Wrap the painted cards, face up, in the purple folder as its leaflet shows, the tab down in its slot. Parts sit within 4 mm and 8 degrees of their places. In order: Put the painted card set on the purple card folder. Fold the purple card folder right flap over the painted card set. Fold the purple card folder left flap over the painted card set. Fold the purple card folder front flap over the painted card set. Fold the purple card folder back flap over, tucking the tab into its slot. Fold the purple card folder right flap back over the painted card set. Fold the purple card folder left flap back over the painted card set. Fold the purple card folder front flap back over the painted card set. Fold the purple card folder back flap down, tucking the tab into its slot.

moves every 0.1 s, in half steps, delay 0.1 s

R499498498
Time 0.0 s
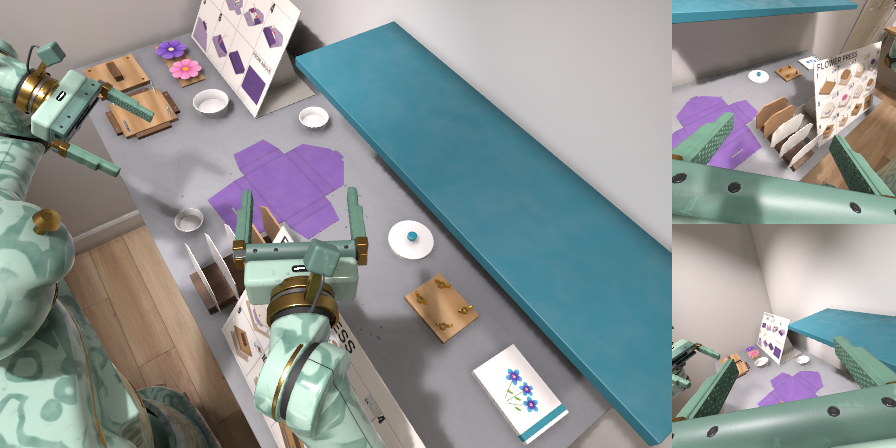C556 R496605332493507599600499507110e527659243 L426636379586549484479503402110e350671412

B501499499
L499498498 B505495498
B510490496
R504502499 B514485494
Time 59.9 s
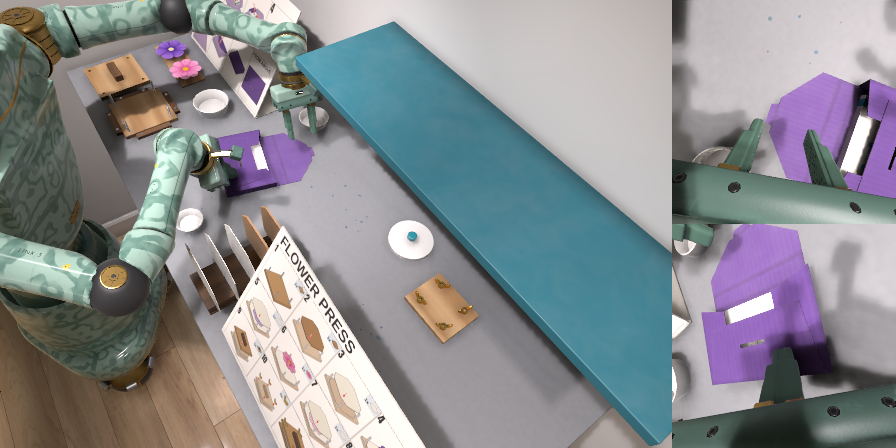C556 R449709424530585543531534411000e423665329 L489703453514594469409500458048e414653498

L509526485500510500500
L505518491502504499500
L502506499502500499503
L500500500500500500500
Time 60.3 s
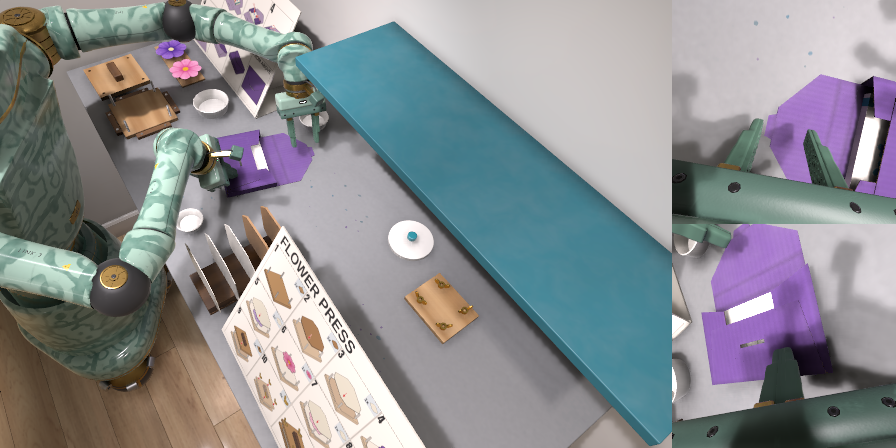C556 R449709424530585543531534411000e423665329 L491707450512594468406500466048e417655493

hold
hold
hold
L497502510506512498493
R500510500 L494506518512526496480
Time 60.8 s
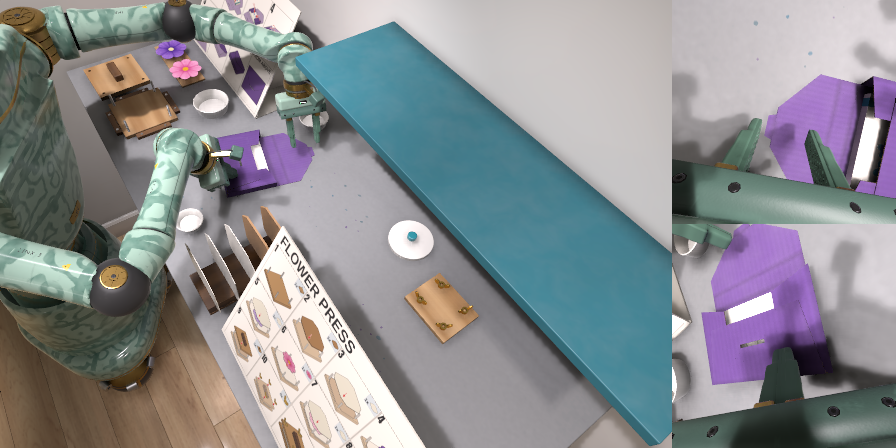C556 R449709424530585543531534411000e423665328 L491707450512594468406500466051e417655493

L490508526519542495500
L486510534525554493486
L487512538528560493500
L488512540529560492490
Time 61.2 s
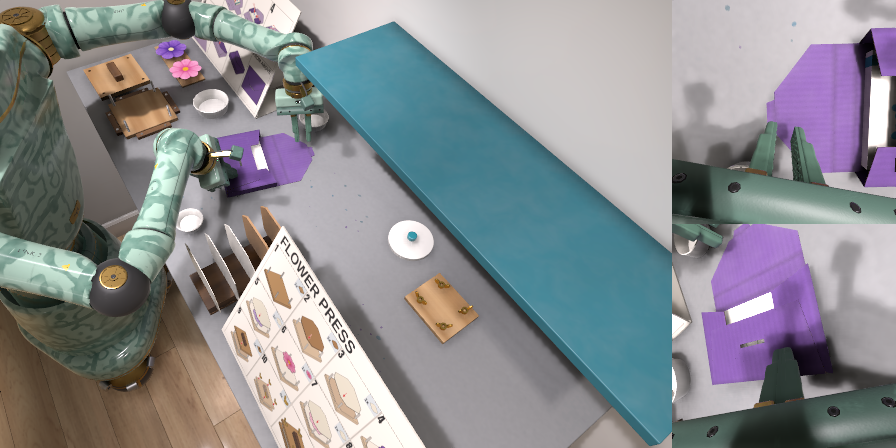C556 R449709424530585543531534411000e423665328 L489709456508597478400507497017e417652493

L488510537528558493500
L490510536526554495495
L492518522519538495500
L495524509510522497500
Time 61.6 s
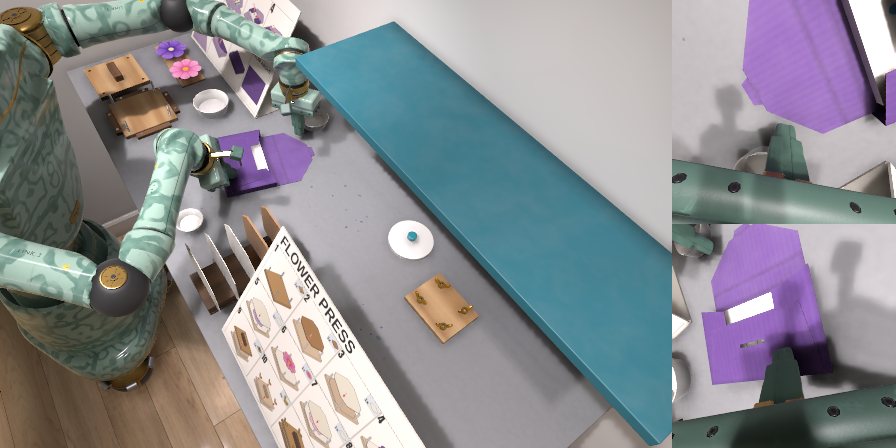C556 R449709424530585543531534411000e423665328 L486711464507600497410508542000e416649495

L497520502504510499500
L497514500
L496508495
L495504494
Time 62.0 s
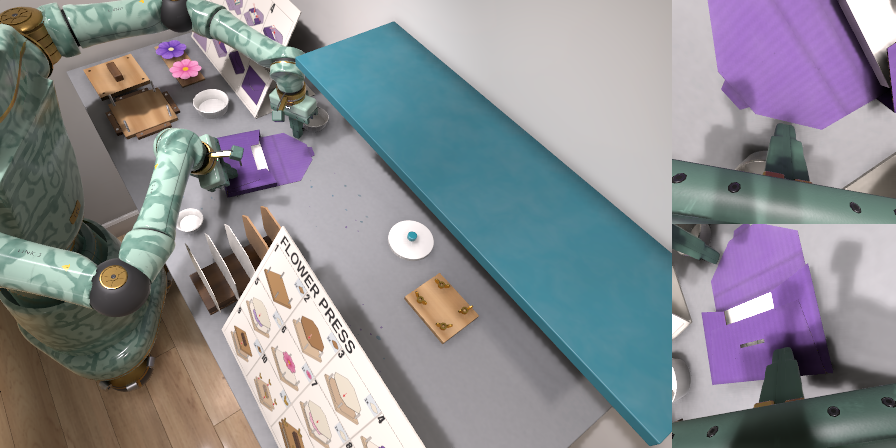C556 R449709424530585543531534411000e423665328 L485716465509600501415507551000e416651495

L495502491
L495502491
hold
hold
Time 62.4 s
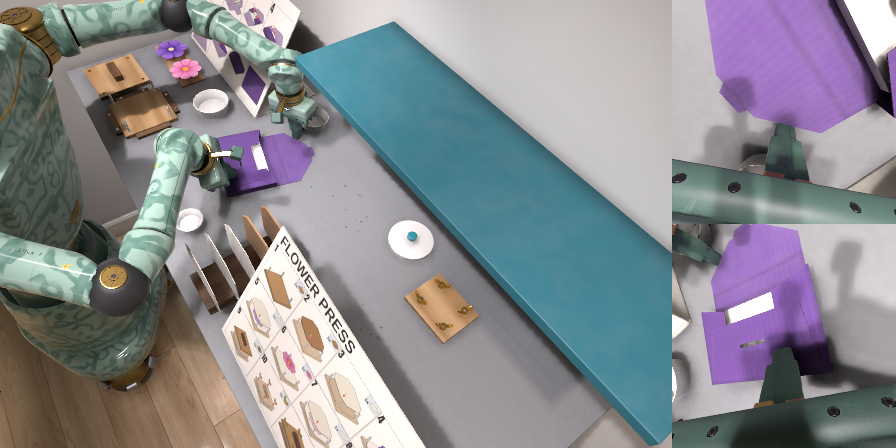C556 R449709424530585543531534411000e423665328 L485716464509600501414507551000e416651496

L495500494
L495498494
L496494495
L498492494
L498488494497500500500
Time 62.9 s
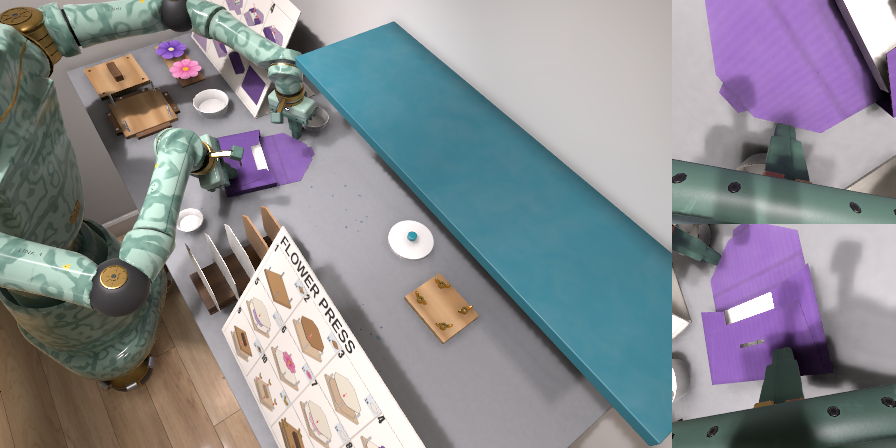C556 R449709424530585543531534411000e423665328 L485715464509600502414507551000e416650496

L495486494496500498500
L494482492495500496500
L492478493494500495500
L490476490494500492500
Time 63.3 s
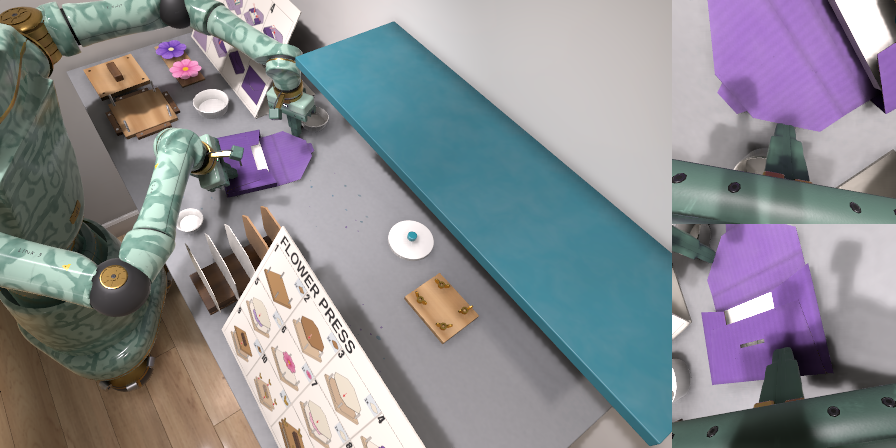C556 R449709424530585543531534411000e423665328 L484713464512599500415510551000e415649498

L492476496493500488500
L489476496491500489500
L485474497491500489500
L482474494491500489500
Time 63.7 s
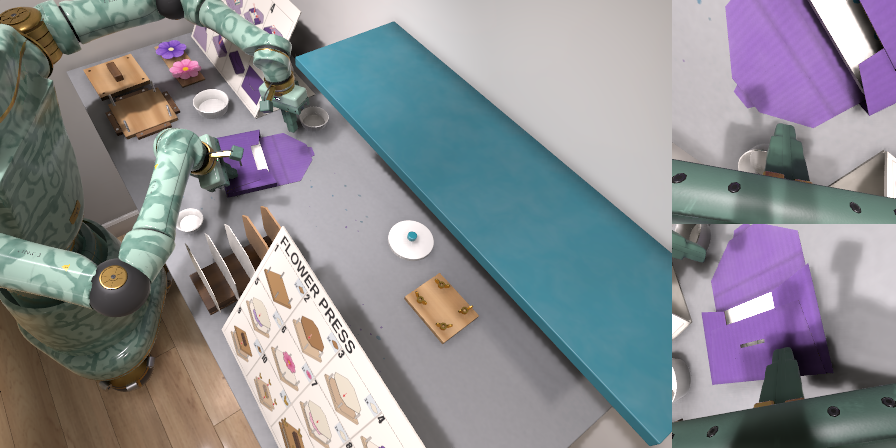C556 R449709424530585543531534411000e423665328 L482707463519598495416519550000e411648505

L485476497493498491510
L501478512492494493507
L517482522489488499515
L521494504485472509500
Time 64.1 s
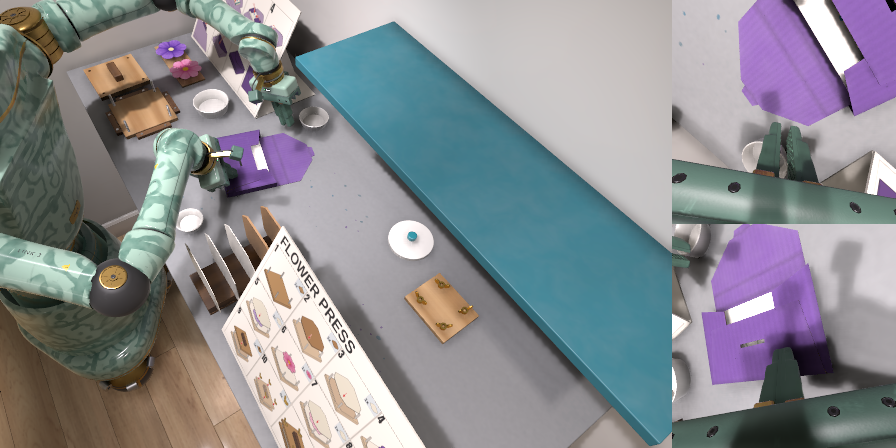C556 R449709424530585543531534411000e423665328 L480702463527596490417529547004e406647511

L520504480481458518521
L518508468478452520500
L518508468476450521512
L518506468477452523500
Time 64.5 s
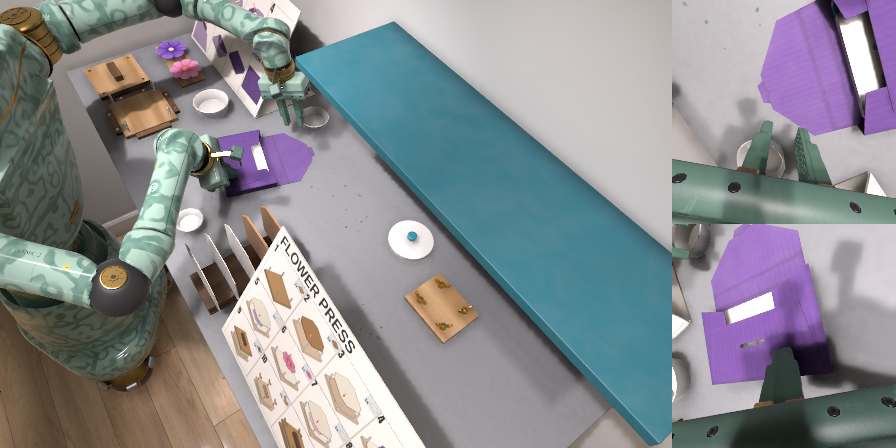C556 R449709424530585543531534411000e423665328 L484702460521596482404524518027e410649506

L520506467479452522510
L518506468479456519500
L516508472482460516500
L513516477489474511500
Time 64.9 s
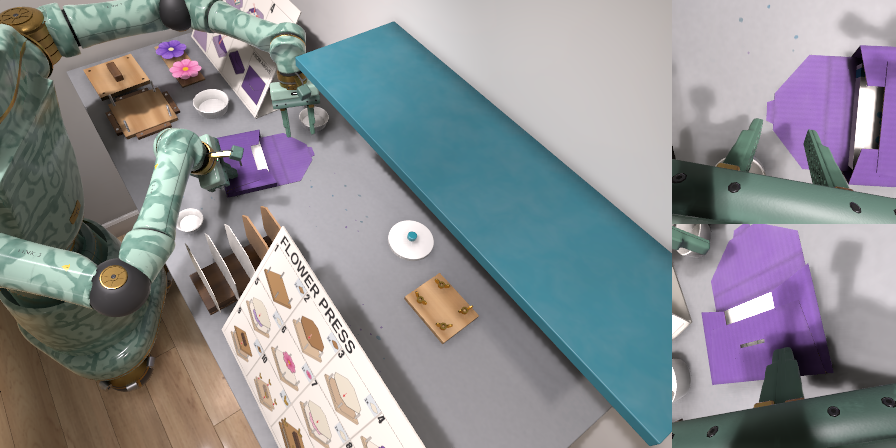C556 R449709424530585543531534411000e423665328 L488703453513595472402507479049e415652497

L511520484495488504500
L507516492
hold
hold
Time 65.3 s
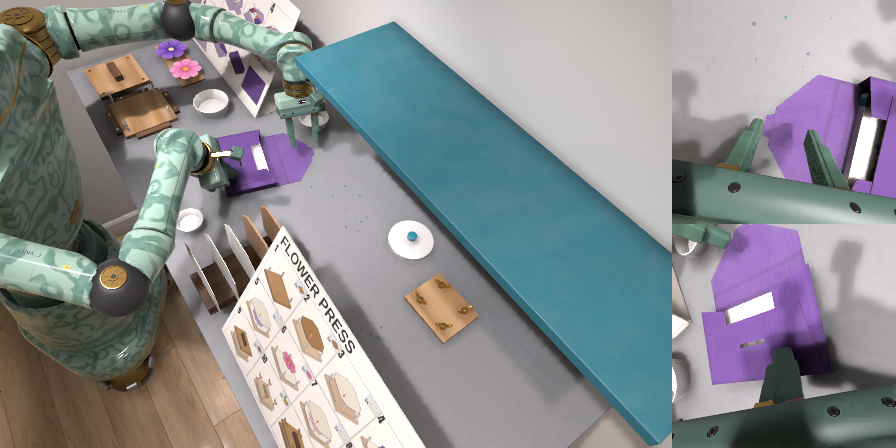C556 R449709424530585543531534411000e423665328 L491707450511594468406500466049e417654493

hold
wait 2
L501500502
hold
hold
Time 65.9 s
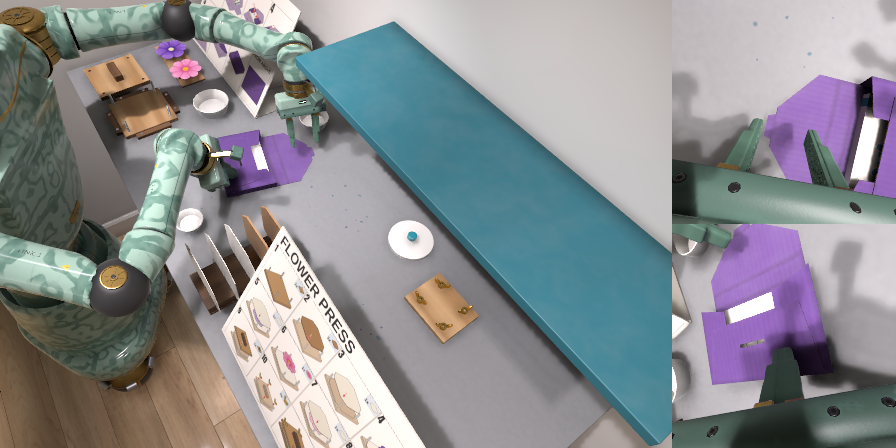C556 R449709424530585543531534411000e423665328 L491707450512594468406500466049e417654493

hold
L498502507504512499495
L495506516509526498482
L492510526515540496500
L489512534521552494486
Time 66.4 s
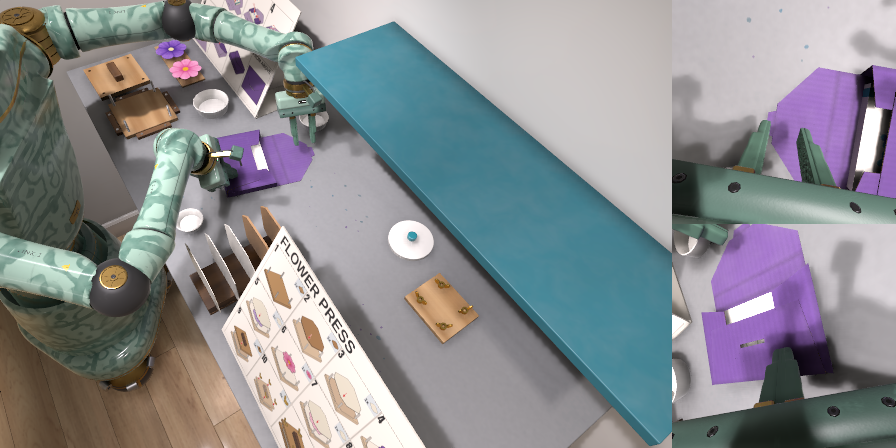C556 R449709424530585543531534411000e423665328 L490707452509595470403502476031e417654492

L487514538525560493500
L488514540526562495490
L488514540525560496500
L490512536523556494495
